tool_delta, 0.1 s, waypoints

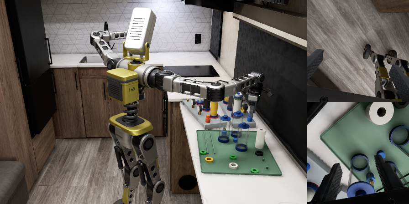R 538 690 1503, -1 100 1, -47 0 -88, 55. L -136 566 2191, 0 100 0, 68 0 -74, 110. Base. Camera 862, -1 38 93, 100 1 0

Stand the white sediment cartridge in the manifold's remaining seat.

R555550529500501527500 L500501500
